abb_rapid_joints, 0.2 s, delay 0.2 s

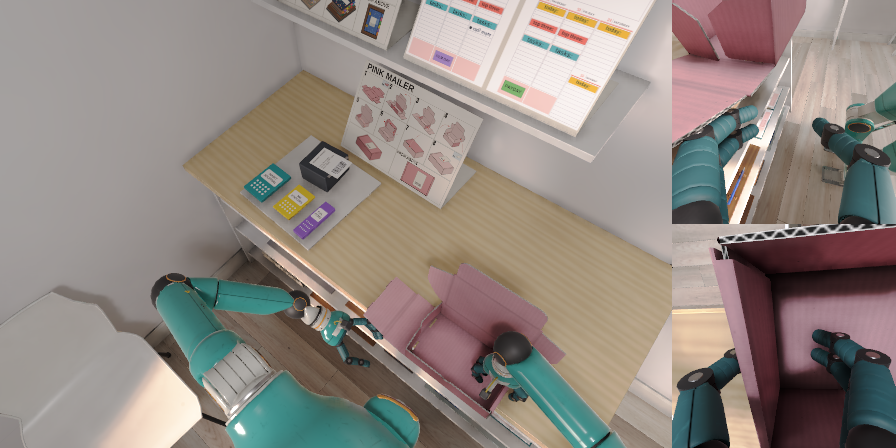R joints 71 42 -64 105 67 -95 -16, 423 -110 23, -1 -8 -100, 0 100 -8, 61, tips 0 -40 145, 12 39 147, -12 38 146. L joints 9 75 -39 120 119 -22 2, 309 187 -10, 27 -80 -54, -96 -26 -9, 60, tips 0 41 146, 12 -37 146, -12 -36 146. Torso joints 459. Base. Camera 33 -82 1190, 36 42 -84, 66 -75 -9
T_ROB_R: MoveAbsJ [71.2,41.9,-64.1,104.8,67.3,-95.2,-15.8], vmax, fine, tool0;
T_ROB_R: g_MoveTo 61.4;
T_ROB_R: Set_thumb [0.0,-40.0,145.3];
T_ROB_R: Set_index [11.5,38.8,146.6];
T_ROB_R: Set_middle [-11.5,38.2,146.5];
T_ROB_L: MoveAbsJ [9.3,74.8,-39.0,119.7,119.4,-21.9,2.3], vmax, fine, tool0;
T_ROB_L: g_MoveTo 60.1;
T_ROB_L: Set_thumb [0.0,40.7,145.8];
T_ROB_L: Set_index [11.5,-36.5,146.4];
T_ROB_L: Set_middle [-11.5,-36.3,146.4];
Set_torso [459.3];
Set_base [0.0,0.0,0.0];

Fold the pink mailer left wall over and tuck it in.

T_ROB_R: MoveAbsJ [71.2,41.4,-64.7,104.2,66.8,-95.4,-15.7], vmax, fine, tool0;
T_ROB_R: g_MoveTo 68.4;
T_ROB_R: Set_thumb [0.0,-40.1,145.3];
T_ROB_R: Set_index [11.5,43.5,147.5];
T_ROB_R: Set_middle [-11.5,46.9,147.4];
T_ROB_L: MoveAbsJ [18.2,77.3,-41.0,124.1,111.3,-24.8,2.2], vmax, fine, tool0;
T_ROB_L: g_MoveTo 78.7;
T_ROB_L: Set_thumb [0.0,47.1,145.8];
T_ROB_L: Set_index [11.5,-52.1,146.5];
T_ROB_L: Set_middle [-11.5,-45.6,146.7];
Set_base [-0.1,0.0,0.0];
